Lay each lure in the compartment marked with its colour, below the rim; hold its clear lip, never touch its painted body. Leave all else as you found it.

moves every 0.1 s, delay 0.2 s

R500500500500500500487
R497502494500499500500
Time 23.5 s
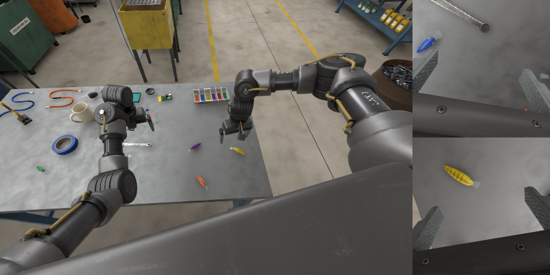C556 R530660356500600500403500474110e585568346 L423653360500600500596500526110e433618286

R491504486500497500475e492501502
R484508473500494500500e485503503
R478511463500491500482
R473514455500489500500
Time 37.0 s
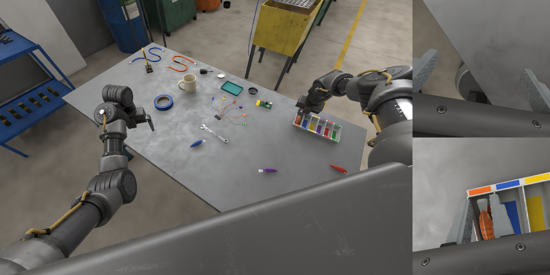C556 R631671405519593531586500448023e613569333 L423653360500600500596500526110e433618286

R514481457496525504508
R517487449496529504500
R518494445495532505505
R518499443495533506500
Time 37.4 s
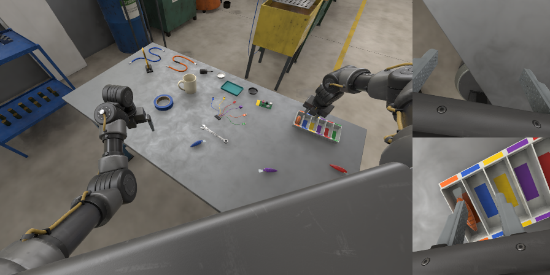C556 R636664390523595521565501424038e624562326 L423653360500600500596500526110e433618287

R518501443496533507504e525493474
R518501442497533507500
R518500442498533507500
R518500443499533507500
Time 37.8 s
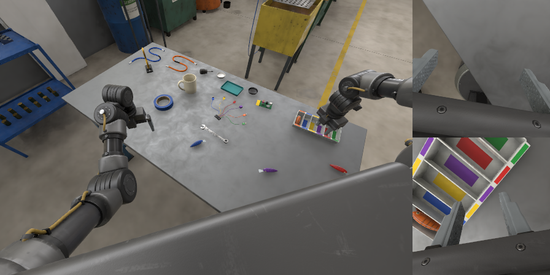C556 R643664370521597507531501405047e633559317 L423653360500600500596500526110e433618286

R518500443500533508500
R518500443500533508500
R518501444501532507500
R518503445502531507500
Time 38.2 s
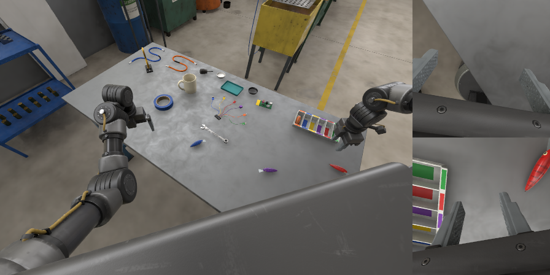C556 R650663348512599499485501401047e643557303 L423653360500600500596500526110e433618287

R517506446503530506500
R514509454503526506500
R511511464502521504500
R507508479501512503500
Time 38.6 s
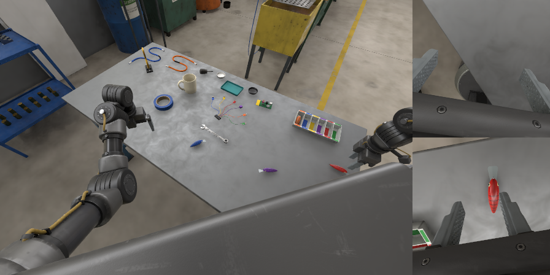C556 R657666324502600499443501418047e652551282 L423653360500600500596500526110e433618287

hold
hold
R499499500500500500500
hold
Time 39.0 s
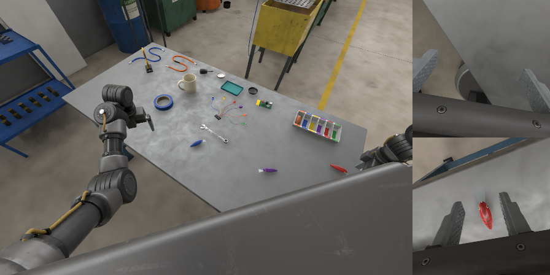C556 R659668319499600500434500425047e653550279 L423653360500600500596500526110e433618287

hold
R502508500500498499490
R504516500500497499483
R503521500
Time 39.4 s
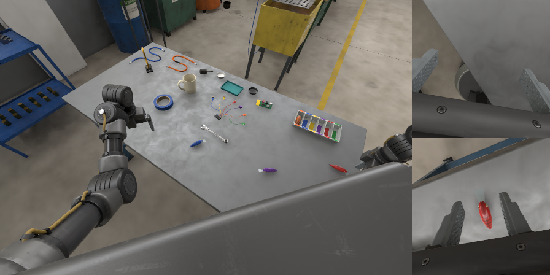C556 R659669319500600500434500424047e653550280 L423653360500600500596500526110e433618287

R502520500500499500492
R500516500
R500512499
R500508500
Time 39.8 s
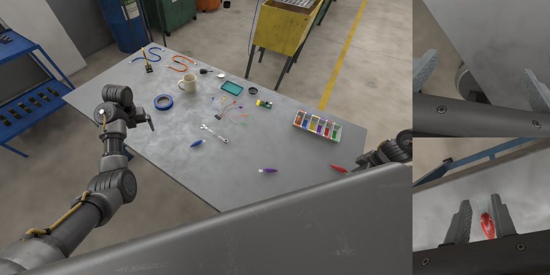C556 R660676319500600500436500423027e651553284 L423653360500600500596500526110e433618286

R500505500
hold
hold
R500500499500500500480
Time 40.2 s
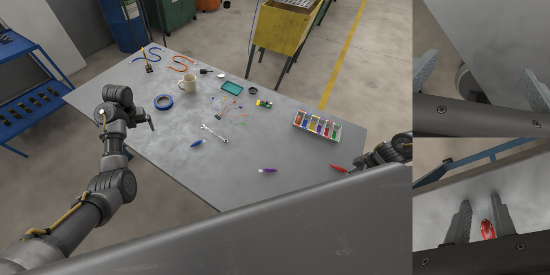C556 R660679319500600500436500423027e650556287 L423653360500600500596500526110e433618287

hold
hold
R500500500
hold
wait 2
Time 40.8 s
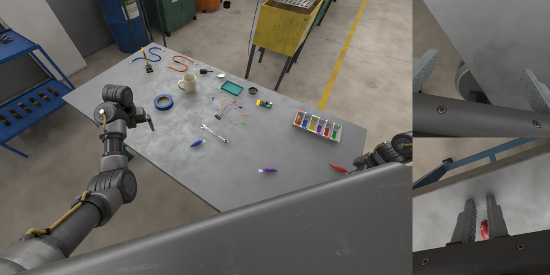C556 R660679319500600500436500423015e650556287 L423653360500600500596500526110e433618287

hold
R500491503500498500500
R500480508499494499500
R500468517498488498500
R500463526498481496500
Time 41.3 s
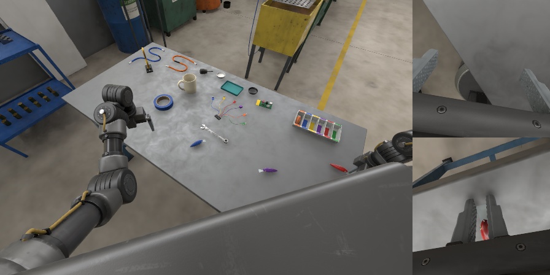C556 R660676320500600500439500421014e651554285 L423653360500600500596500526110e433618287

R501465535497475495500
R501472542497470494500
R501484545497468493500
R502493546498468492500e487508532
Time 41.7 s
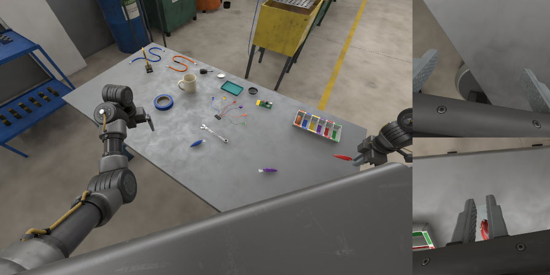C556 R661662333507600498467500406014e650553288 L423653360500600500596500526110e433618287

R501498545499468492500e486506533
R501499545501468493500
R502499545502467493500
R502500544502467493500
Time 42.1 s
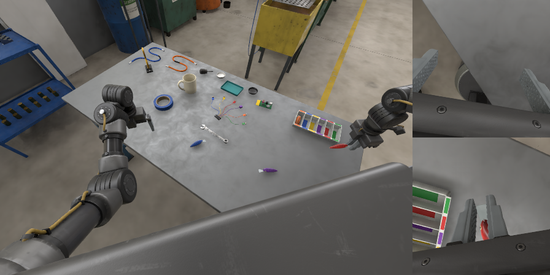C556 R661660348516599501505500400014e646555297 L423653360500600500596500526110e433618286

R501500545503467493500
R501500545504468493500
R501500545505468494500
R501500545505468494500
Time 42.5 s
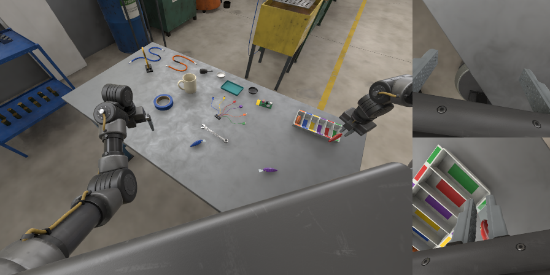C556 R662660369522596514553500415014e639557309 L423652360500600500596500526110e433618287

R502501542505469495500
R501501537505473496500
R501501523504483498500
R500500509502493499500
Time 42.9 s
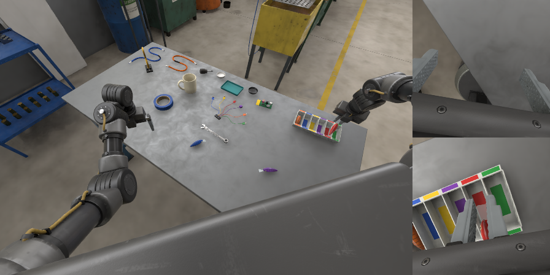C556 R663660386520594529583500445014e634560315 L423652360500600500596500526110e433618287

hold
hold
hold
hold
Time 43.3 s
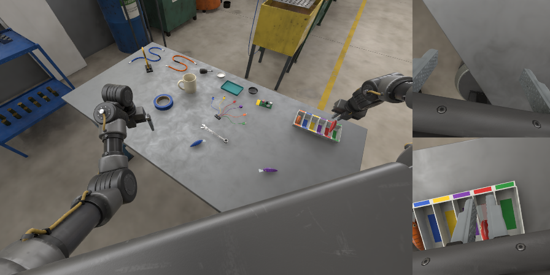C556 R663660388519593532587500450014e634561316 L423652360500600500596500526110e433618287

R500510500 L500500500
R501519499
R501523499
R500519500
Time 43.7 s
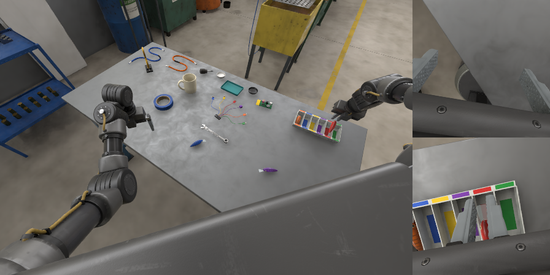C556 R663663388519593532587500450014e633562316 L423652360500600500596500526110e433618287

R500514500
R500509500500500500510
R500504500500500500509
hold
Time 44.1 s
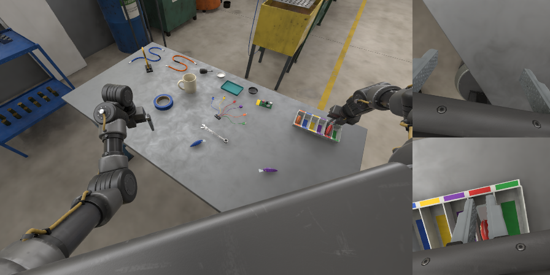C556 R663670388519593532587500450014e630568318 L423652360500600500596500526110e433618287

hold
hold
hold
R493493493500498501505
R485487486499495501510
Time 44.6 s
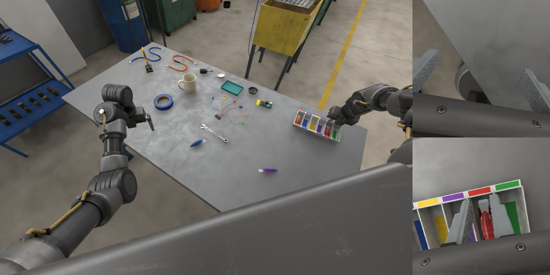C556 R663671388519593532587500450023e629569319 L423652360500600500596500526110e433618287

R475481475497492502500e525471476
R467481467496489502505e525470472
R460486459495486502500
R458495455494485502505
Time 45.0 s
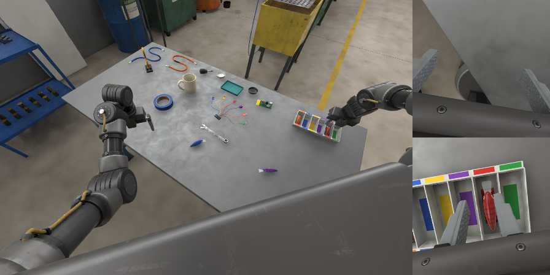C556 R656666381515594531590500457038e635563313 L423653360500600500596500526110e433618287

R459499453493485503500
R461500451493485502505
R462500449493484502500
R463500447493484502500
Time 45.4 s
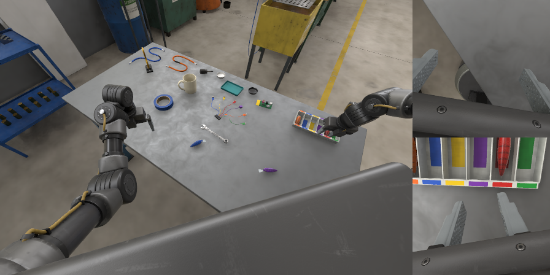C556 R638663361506597525598500478048e645555299 L423653360500600500596500526110e433618286

R466500446494484501500
R468501445493484501500
R470501444493484500500
R473501444493484500500
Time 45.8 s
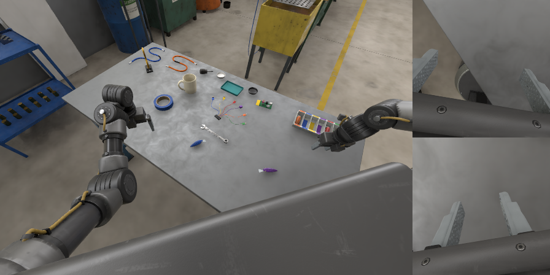C556 R624663340500598517600500500048e650553290 L423653360500600500596500526110e433618287

R475500443493485500500
R477501441493485500500
R479503441494485499500
R481506442494485499500
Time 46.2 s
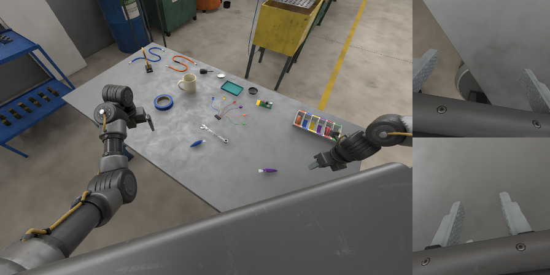C556 R614664317498600508598500521048e652552283 L423653360500600500596500526110e433618287

R485509450495487499500
R489511460496490499500
R494509476497495499500
hold
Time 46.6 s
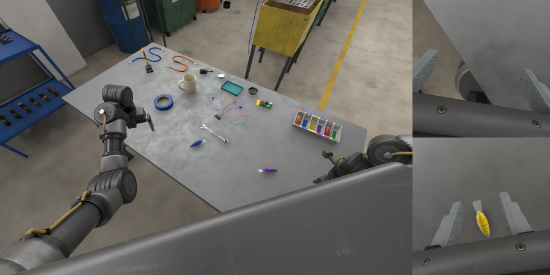C556 R609666299499600502593500537048e652552282 L423653360500600500596500526110e433618287

hold
hold
hold
R499508501500500500490
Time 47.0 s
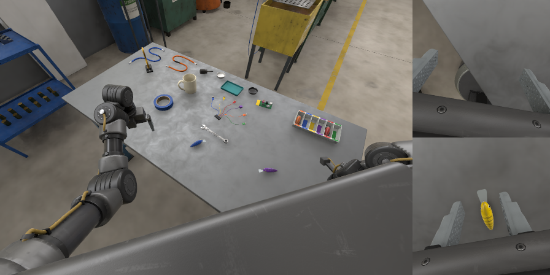C556 R608668295500600500592500540048e651553283 L423653360500600500596500526110e433618287

R499516502500499500483
R500521502
R500519501500500500482
R500516500
R500512499
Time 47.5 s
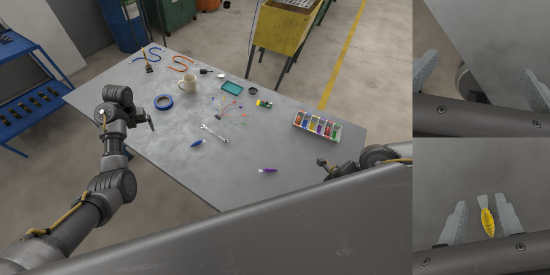C556 R607674295500600500591500540026e649557289 L423653360500600500596500526110e433618286

R500508499
R500505500
hold
hold
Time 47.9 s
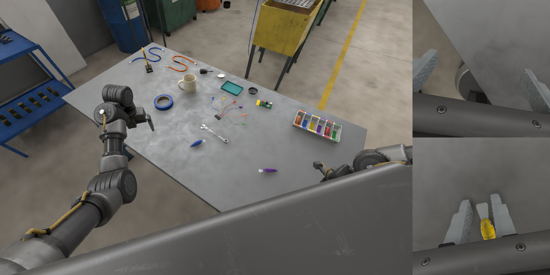C556 R608679295500600500592500540026e648559292 L423653360500600500596500526110e433618287

hold
R500500499500500500481
hold
hold
hold
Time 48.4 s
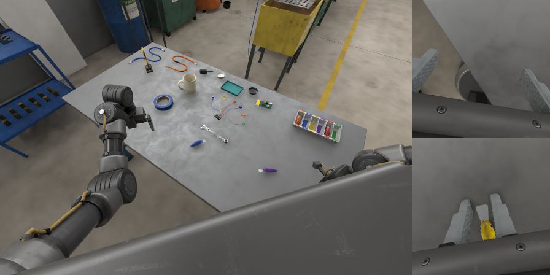C556 R607679296500600500592500540025e648559292 L423653360500600500596500526110e433618287

hold
hold
R501491503500501500500
R503480508501502500500
R506468516502504501500
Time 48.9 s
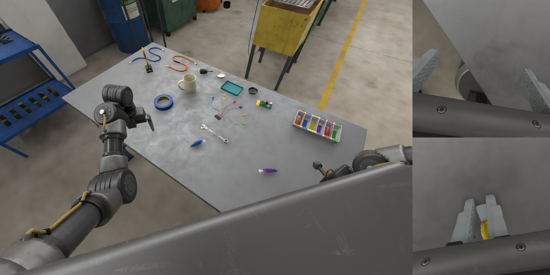C556 R607679295500600500592500540014e648559291 L423653360500600500596500526110e433618287

R509463524503506501500
R514465535503510501500
R517472544504512501500
R520484551505513501500
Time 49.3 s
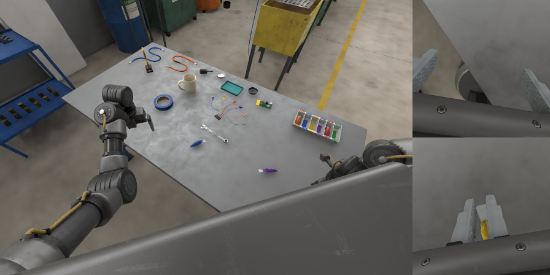C556 R610666303499600503594500534014e652552281 L423653360500600500596500526110e433618287

R521493555506514501500
R522499556506515501500
R522500556506515501500
R521500555506515500500
